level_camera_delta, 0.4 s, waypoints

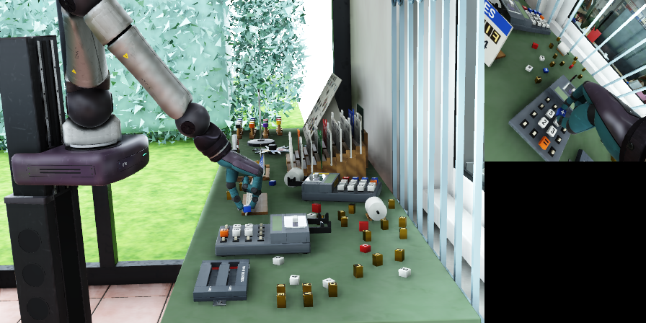R -10 401 1437, 0 100 0, 98 -1 21, 5, tips 15 32 124, 16 59 126, 7 45 63, -10 42 56, -22 42 51. Base. Camera 501, -1 21 98, 100 5 0

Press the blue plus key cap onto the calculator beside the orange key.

R444524448499529500495t501512496i502488496m500500500r500500500l501499501 B500500500
